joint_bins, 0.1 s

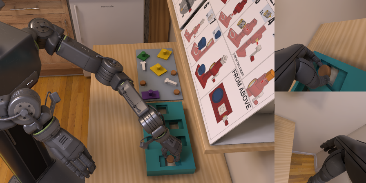R joints 140 40 -119 101 97 -68 57, 544 -166 414, 0 0 -100, 100 0 0, 81, tips 13 -10 103, 18 89 104, 3 90 105, -11 90 102, -24 88 86. L joints 61 16 -57 57 30 -63 41, 703 136 71, 0 0 -100, -100 -8 0, 13, tips 13 -21 104, 13 -57 105, 5 -37 56, -8 -35 50, -18 -34 45. Torso joints 807. Base. Camera 857 -400 1093, -32 57 -76, 87 49 0

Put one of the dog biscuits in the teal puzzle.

128 128 128 128 128 128 128 255 128 128 128 128 128 128 128 128 128 128 128 128 128 128 128 128 128 128 128 128 128 128 0 128 128 128 128 128 128 128 128 128 128 128 128 128 128 128 128 128 128 128
